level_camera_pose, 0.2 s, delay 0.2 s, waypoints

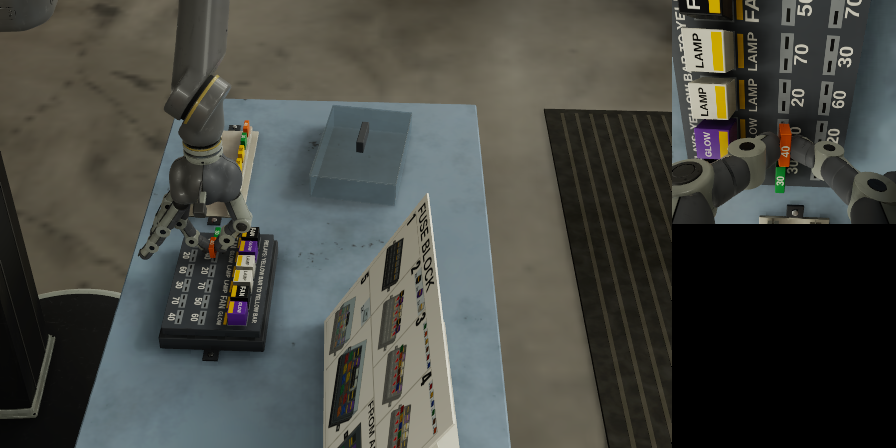R -206 1102 1280, 0 100 -1, -100 0 5, 2, tips 0 -13 175, 30 106 172, 0 12 177, -30 99 175. Camera 2027, 0 64 77, 100 0 0
R449776570500600499400500505002t500500500i500500500m500500500r500500500

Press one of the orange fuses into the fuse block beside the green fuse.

R449778570500600500400500505000t500520489i500503497m500467481
